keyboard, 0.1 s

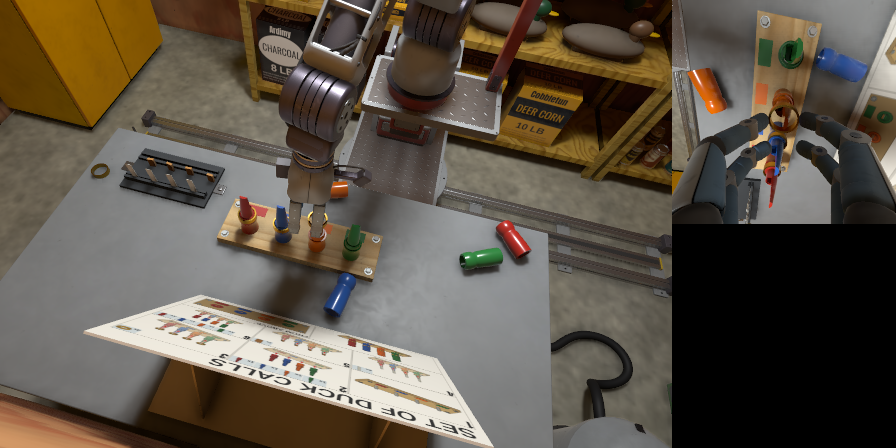R -13 603 392, -5 100 -1, -7 -2 -100, 32, tips 18 -24 147, 18 25 147, -18 22 146, -18 -23 146. Camera 1583, 5 85 53, 100 -6 0

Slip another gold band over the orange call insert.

> f10 x4
